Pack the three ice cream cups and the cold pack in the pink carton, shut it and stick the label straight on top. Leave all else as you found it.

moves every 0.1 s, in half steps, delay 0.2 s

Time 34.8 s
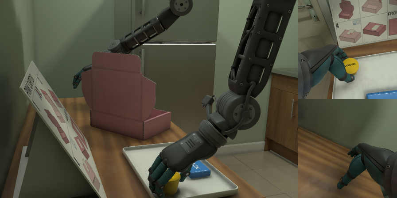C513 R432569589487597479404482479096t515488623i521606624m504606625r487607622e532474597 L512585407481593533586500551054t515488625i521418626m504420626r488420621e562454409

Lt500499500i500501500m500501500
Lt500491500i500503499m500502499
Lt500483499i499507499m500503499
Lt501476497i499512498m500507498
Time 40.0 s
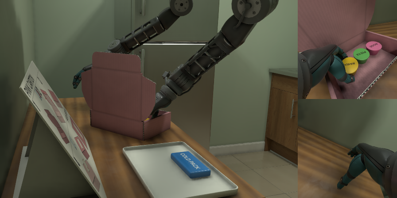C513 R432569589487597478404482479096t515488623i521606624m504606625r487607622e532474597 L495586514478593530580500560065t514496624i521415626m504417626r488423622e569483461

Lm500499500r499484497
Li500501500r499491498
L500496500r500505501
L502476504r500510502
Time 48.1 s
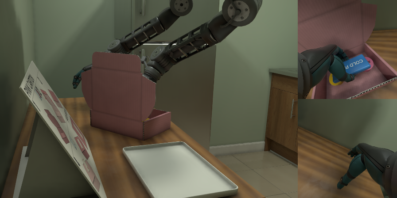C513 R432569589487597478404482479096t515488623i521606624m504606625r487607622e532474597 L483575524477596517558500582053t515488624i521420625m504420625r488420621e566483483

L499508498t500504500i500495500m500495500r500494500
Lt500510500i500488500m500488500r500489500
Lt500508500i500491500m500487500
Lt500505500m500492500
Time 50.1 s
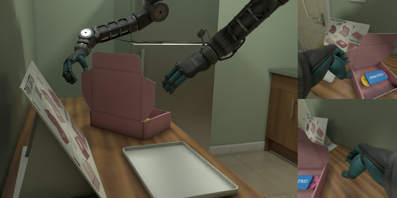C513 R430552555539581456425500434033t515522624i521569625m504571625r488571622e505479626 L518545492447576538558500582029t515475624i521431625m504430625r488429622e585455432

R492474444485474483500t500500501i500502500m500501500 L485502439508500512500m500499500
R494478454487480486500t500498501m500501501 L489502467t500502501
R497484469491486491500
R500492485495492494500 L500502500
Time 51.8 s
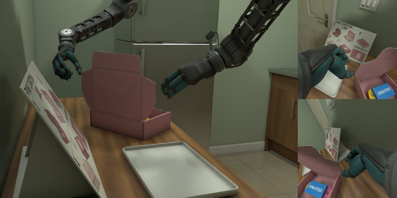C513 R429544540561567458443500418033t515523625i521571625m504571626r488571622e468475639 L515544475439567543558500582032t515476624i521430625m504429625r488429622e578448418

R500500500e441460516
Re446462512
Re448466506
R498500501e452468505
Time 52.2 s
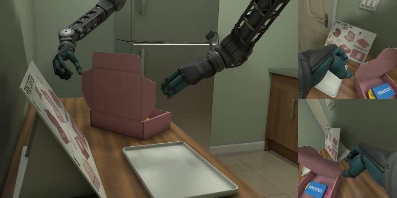C513 R429544540561567457443500418033t515523625i521571625m504571626r488571622e455466644 L515544475439567543558500582032t515476624i521430625m504429625r488429622e578448418

Re456470500
Re460472499
R501500502e462474498
Re465476496
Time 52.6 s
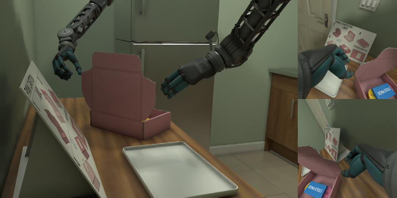C513 R428544540561567457443500418033t515523625i521571625m504571626r488571622e445460645 L515544475439567543558500582032t515476624i521430625m504429625r488429622e578448418

Re466478494
Re468478493
Re474484492
hold
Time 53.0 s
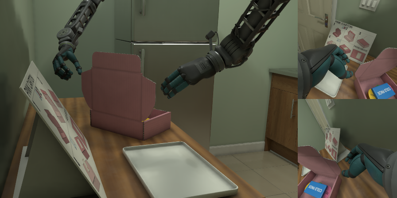C513 R429544540561567457443500418033t515523625i521571625m504571626r488571622e438455644 L515544475439567543558500582032t515476624i521430625m504429625r488429622e578448418

hold
hold
hold
R512502488 L486502509
R526504475e506516495 L471504518
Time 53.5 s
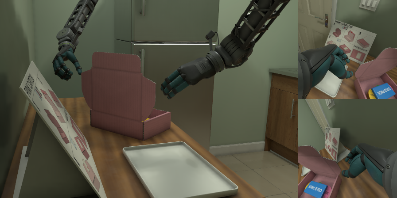C513 R429544540561567457443500418033t515523625i521571625m504571626r488571622e435453643 L515544475439567543558500582032t515476624i521430625m504429625r488429622e578448418

R537504465e509522491 L457506526
R539504465e509522491 L453508528
R540504466e504520489 L456508529
R539506471t500506500i500496500m500494500r500495500e499516489 L459506526t500495500i500504500m500505500r500505500
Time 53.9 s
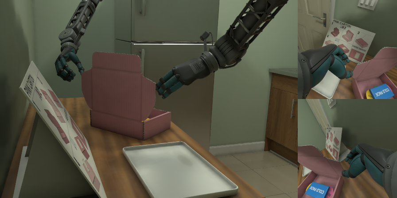C513 R433545536561567457443500418033t515523625i521571625m504571626r488571622e436455642 L510545478439567542558500582032t515476624i521430625m504429625r488429622e578451421

R535504475e497512488 L465504525
R528504479t500506500i500496500m500494500r500495500e498510490 L470502521t500495500m500505500r500505500
R516504488t500506500i500495500m500494500r500495500e499506494 L484502512t500495500i500504500m500505500r500505500
Rm500494500r500495500e501502497 Lt500496500m500505500r500505500
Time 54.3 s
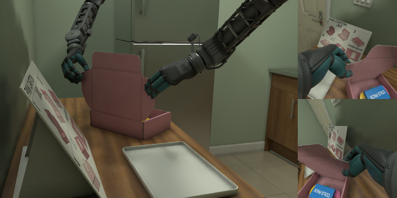C513 R441545529561567457443500418025t515527625i521568625m504567626r488567622e436459640 L502546484439567543557500582026t515473624i521432625m504433625r488432622e578457426

Rt500505500i500495500m500494500r500495500 Lt500496500i500504500m500505500r500505500
Rt500505500i500495500m500494500r500495500 L500500500t500496500i500504500m500505500r500505500
Rt500505499i500495500m500494499r500495500 Lt500496500i500504500m500505500r500505500
Rt500506499i500495500m500496499r500495500 Lt500495500i500504500m500505500r500505500
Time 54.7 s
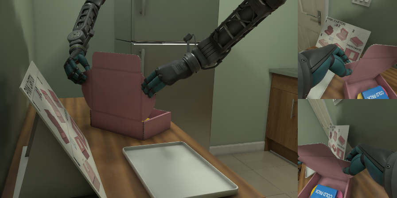C513 R443546528561567457443500418014t515533625i521563625m504560626r488562622e436459639 L500546485439567543558500582016t515468624i521436625m504439625r488438622e578458427

Rt500505500i500495500m500500499r500494500 Lt500499500i500504500m500505500r500506500
Ri500495500r500494500 Lt500501500i500504500m500505500r500506500
Rt500503500i500495500 Li500504500m500505500
Rt500502499i500499499r500498499 Li500504500
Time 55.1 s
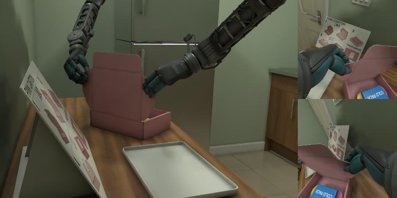C513 R443546528561567457443500418003t515539624i521557625m504556625r488556622e436460639 L500546485439567543558500582007t515465625i521441625m504445625r488444622e578458427

R503500501t501516494i499493497m500496499r500497498 Li500504500
Rt503529486i499486493m500492497r501495498 Li500505500
Rt505537480i499480490m501489495r501494497 Lt500491498i500503499m500503499
Rt505535480 Lt502477492i499510496m501507497r500505500
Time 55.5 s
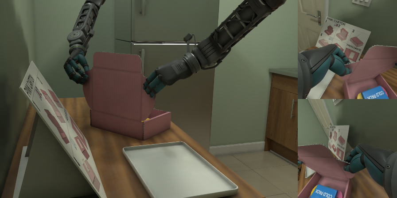C513 R443546528561567457443500418001t515540624i521555625m504556625r487554622e436460639 L500546485439567543558500582004t515467625i521446625m504449626r488448622e578458427

Rt505534481i499480490r501493497 Lt504465483i498515491m501511494
Rr501494498 Lt504465482i498518490m501513493r501506497
R502500504502508499500i501479490 L502500504500492500500t504465482i497518490m501513493r501508496
R504500505502518499500 L503500507500482500500i494517491
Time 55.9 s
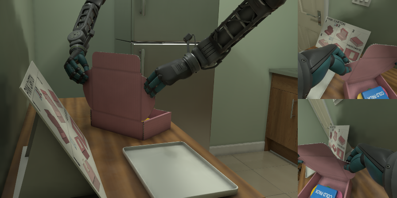C513 R443546528561567457443499418000t515542624i519554625m505554624r487553622e436460639 L500546485439567543558500582000t516462624i522449625m504450626r488450623e578458427

R510500508500528500500 L506500513502472499500r501506497
R510500508500534500500 L508500512502464499500r501506497
R512500508500538500500 L506500513500460500500
R512500508500540500500 L505500515500460500500
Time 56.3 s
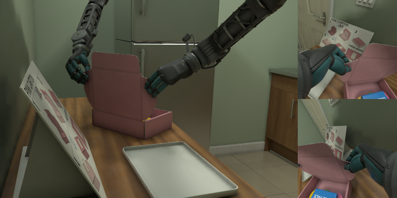C513 R443546528556567451434500424000t515542624i519554625m505554624r487552622e441460642 L500546486435567536548500587000t516461624i521449624m503451625r487452622e580460432

R515500509500542500500 L505500515500460500500
R517500508499542498500 L503502516500458500500
R516500506499542498500 L501502517500458500500
R518502505500542500500 L501502517502458499500
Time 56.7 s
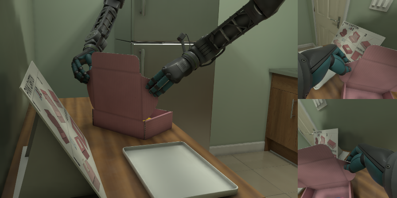C513 R445546530541567438417500445000t515542624i519554625m505554624r487553622e459464647 L501546488428567517523500597000t515462624i521449624m503450625r486451622e584464446

R517502503500542500500 L499502518502458499500e495522575
R519502502499540498500r501493497 L498502519502458499500
R516502501499540498500 L497502517500460500500t504466482r502507497
R515502500497542499500 L496502515501460502500
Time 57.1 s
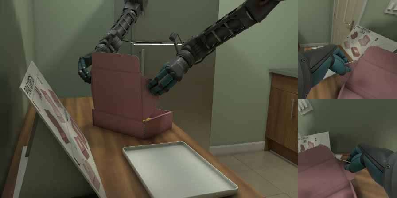C513 R447546531521567429404500471000t515542624i519554625m505554624r487553622e486468646 L501546490426567496494500600000t515462624i521449624m503450625r487451622e585468462

R517502499498542501500 L496502515501460502500
R514500498500542500500 L495502513502460499500e473522561
R510500498500534500500e625478385 L494502511502466499500e470524540
R509500496499526498500t503526487i501485493m500493497r501494498 L493502508501476502500t502473488i499514494m502510495r502506497e474520525
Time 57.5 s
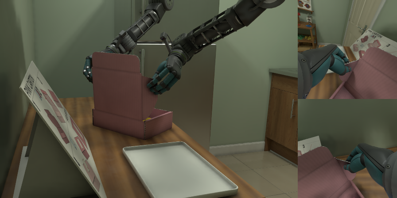C513 R449546532501567425400499498000t515542624i519554625m505554624r487553622e516468632 L501546492430567475467500594000t515462624i521450624m503451625r487452622e582471477

R511500495t501509497i501495498m500498499r500498499e508496494 L492502512501486502500t501490497i500505498m501503498r501502499e482512519
R520502500t500499500i499501500m500501500r500501500e441510573 L492502517t500501500i500499500m500499500r500499500e487508515
R520502504t500497500i498502500m500503500r500503500e430510583 L488502521t500503500i500497500m499497500r500496500
R524502500t500495500i499504500m500505500r500505500e459502545 L488502521t500505500i500496500m499495500r499493501
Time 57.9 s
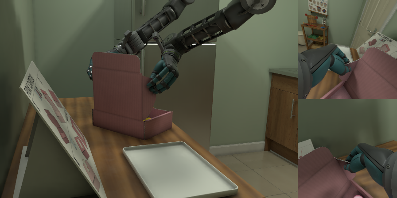C513 R451546531488567427401500516000t515542624i522555625m505554625r487553622e533465617 L501546494436567463451501587000t515462624i521449625m503450625r487452622e578474483

R525502493499500498500t500484500i500512499m500511499r499515499e486498517 L488500517t500515500i500485500m500478501r500484500
R523502494t500486500i501512498m500513499r501513499 L486500517t500511500i500484499m501482499
R523502492i501510498m499513499 L485500516t500507500i499486498m502484498r501491499
R521500493t500496500i502505499m499508500r501503500 L485502516i499492498m502498498r501495499
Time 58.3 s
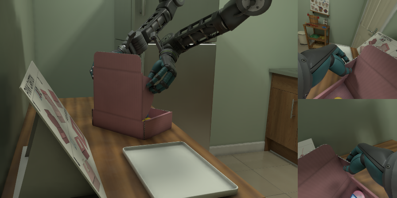C513 R455546532487567427401500517012t515536624i520564626m505562625r487559622e524466628 L499546498436567463450500587012t515468624i522439626m502442626r486444623e576475486

R520500491i501500499 L484500514m501502500r501496499
R520500491i501496500 L484500514i499500500m500504501
R516500491i501493500m499499500r500498500 Li500503500m500505500r501498500
Ri501491500m500497500 Li500506501m500506500r500500501
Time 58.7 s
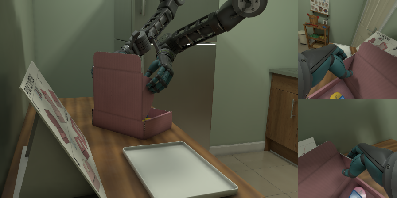C513 R458546531487567427401500517036t515526624i521577624m504575624r487570622e524465628 L497547501436567463450500587034t515475624i520424624m504428625r487432622e574476489

Ri501488500m500494501 Li501507501m500506499r500501500
Ri500487500m501494501 Li501508501m500506499
Ri500486499 Li501509500
Ri499486498 Li500510499
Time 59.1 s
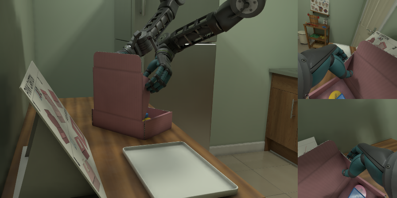C513 R459546530487567427402500517034t515525624i522577625m504573625r487568622e525465628 L496546502436567463450500586033t515475624i520424625m504430626r488430622e573477490

Ri499487498 Li500510499
R500500500t500498501i499490498m500502500r500503500 L498500496t500502500i500507499m500497500r500498500
R485500505 L509500485i500507499m500495500
R473500513t500498500i500492497 L520500477
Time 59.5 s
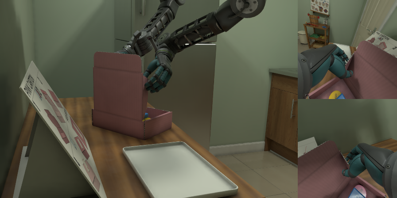C513 R459546530487567427402500517030t515525624i521572626m504569626r487568622e525465628 L496547502436567463450500586029t515475624i521427626m504435625r488431621e573477490

R467498524i500494498 L535498475i500505499
R473494541t500501500m500499500r500499500 L542492487500502500500
R487492559500498500500t500501500i500499500 L549484506499502498500i500499500
R502496565502492504500i500503501 L540478524495506494500i500496500
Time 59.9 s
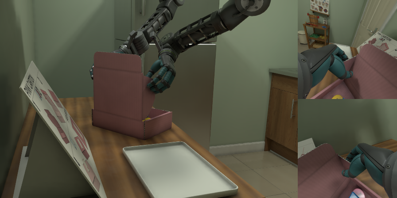C513 R455546533488567427401500517029t515523624i521565624m504570626r487571622e524465629 L500546498436567463450500587030t515477624i521433625m504430625r488429621e577475486

R511502557504482509500i500506502 L518478529489514485500i500495500
R516508543507472515500 L491480528485520481500i500497500e493506508
R521516536508466516500 L478478528483522477500
R530524532508466516500 L470476529483524477500i500500501
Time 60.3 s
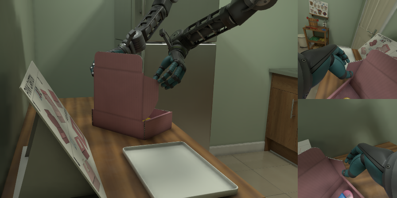C513 R454545545490568427401497511028t515524624i521566625m504569626r487570622e517459640 L508543501437569464455505589032t515477624i521430625m504430625r488429621e581471486

R538532531508466516500 L469476532482524475500i500501500
R541536523508466516500 L470476529483524477500i500501500
R534532515508466516500 L469476528483524477500
R526526508509466516500 L467474524483524477500
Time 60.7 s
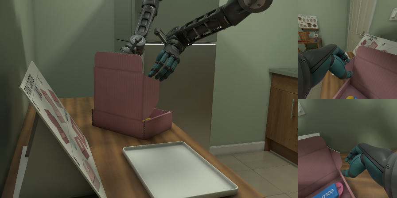C513 R461549551499571429402486487030t515525624i521569626m504569626r487570622e500457651 L502538507443575465472523593033t515477624i521428626m504430625r488429621e578473489

R524522504509464516500 L465474519483524477500
R524524504509464516500 L465472516483524477500
R527526505508466516500 L467472511483524477500
R528526504508466516500 L466472507483524477500
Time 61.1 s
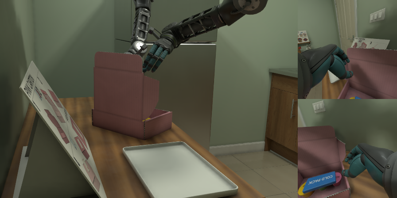C513 R467555554507575435410476462030t515525624i521569626m504569626r487570622e490458653 L496533512450579465493537593032t515477624i521429625m504430625r488429621e576474492

R528528504508466516500 L466472502483524477500e492510493
R528530504509466516500 L465472501481524478500
R532532503509466514500 L465470496481524478500
R532530503506468513500 L465470492483524477500
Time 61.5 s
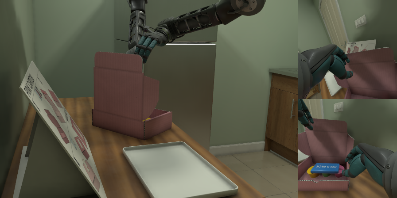C513 R473561555513580442425469441030t515525624i521569626m504569626r487570622e483460652 L490527514458583462515547587032t515477624i521429625m504430625r488429621e574475492

R525524502505474511500 L466470487483524477500
R516514501504482509500 L467472486484522479500
R507508501 L475478489488516484500
R503502501 L483486492492512488500
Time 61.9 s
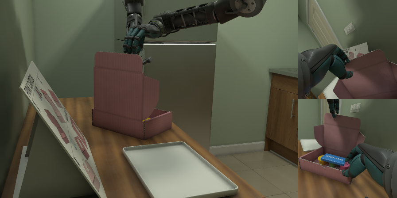C513 R479567556517584449443466425030t515525624i521569626m504569626r487570622e478463651 L483521512465584458537553576032t515477624i521429625m504430625r488429621e574476490

L492494497
L497498499
hold
hold
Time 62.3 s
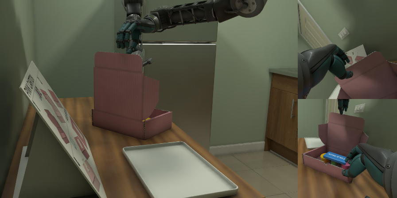C513 R480568556517585450447465423030t515525624i521569626m504569626r487570622e477463650 L479518511469584456549554568032t515477624i521429625m504430625r488429621e574476490

R508512494500502500500 L496502486504502498500
R515524489 L492506477508504494500
R518532481500504500500 L492516473511504491500
R514532483t500505500i500494500m500495500r500495500 L492526482515502489500t500496500i500504500m500504500r500505500
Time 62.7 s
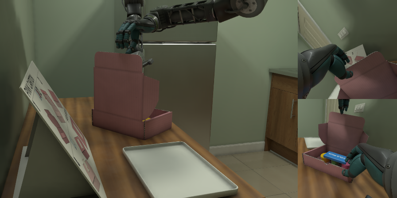C513 R481569555517585450446466423030t515525624i521569626m504569626r487570622e478464650 L478518509469585458550553569032t515477624i521429625m504430625r488429621e574476489

R510532484 L495532489514500491500
R507526486t500505500i500494500m500494500r500495500 L497528495510500493500t500496500i500504500m500504500
R502514490t500505500i500494500m500494500r500495500 L499518498506500495500t500496500i500504500m500504500r500505500
Rt500504500i500494500m500494500r500495500 Lt499496500i500504500m500504500
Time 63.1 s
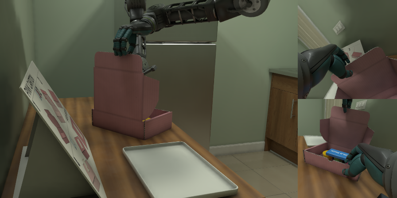C513 R484576552516585450445465424021t515528624i521564626m504565626r487566622e482470645 L477524506474590466554543573026t515474624i521433625m504433625r488433621e575476487

R500500500t500504500i500494500m500494500r500495500 Li500504500m500504500r500504500
R500500500t500504500i500493500m500494500r500495500 Lt500496500i500504500m500505500r500505500
Rt500505500i500498500m500494500r500495500 Lt500496500i500504500m500505500
Rt500505500i500499499m500494500r500495500 L500500500t500496500i500505500m500505500r500505500
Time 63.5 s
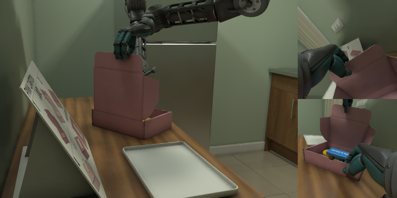C513 R484577551516585450445465424010t515533624i521558626m504558626r487560622e482471643 L477525506476592468555540573017t515469624i521437625m504437625r488438621e575476487

Rt500505500m500495500r500494500 Lt500496500i500505500m500505500r500505500
Rt500505500m500499499r500495500 Lt500496500i500505500m500505500r500505500
Rt499505500r500496500 Lt500496500i500505500m500505500r500505500
Rt500507498i500495499m500495498r500495500 Lt500496500i500505500m500505500r500505500
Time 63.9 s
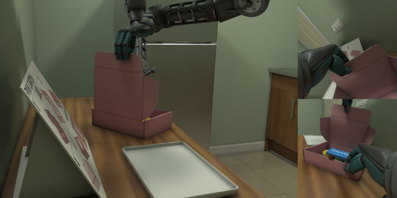C513 R484577551516585450445466424002t516538625i521557625m504553627r487554622e482471643 L477525506476592468555540573007t515465624i521443625m504444625r488444622e575476487

Rt502520491i499487495m500490496r501496498 Lt500499500m500502500r500501500
Rt504532482i499480491m501486493r501493497 Lt501486495i499506497m501503498r500503499
Rt505534480i498480490m501487493r502492496 Lt503473487i499513493m501506496r501505498
Rt504534481i497480490m501486493r501494497 L501502502498500501500t505464480i499518490m501509494r501506497
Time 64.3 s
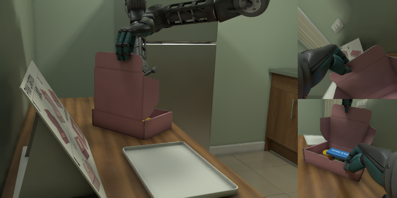C513 R484577551516585450445466424000t516541624i521555625m504552626r487551622e482471644 L477525506476592468555540573002t515464625i521447626m504447626r488446622e575476487

Rm499488494 L502500504494500505500t505466482r501507497
L505500506487500510500i499519490m500511494
Rm503488493r501494497 L507502510481500515500
L509506511475500518500e479516498
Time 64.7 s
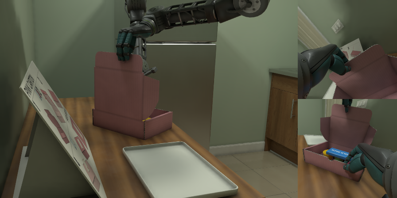C513 R484577551516585450445466424000t516541624i522554625m501551626r487550622e482471643 L477525507474590465554543572000t515460623i519448624m505447625r488446622e575476487

L509506514472500521500e476518500
L509508514471500522500e473518504
L508510512471498522500e470518507
L506512508471498522500i499519491r501508496
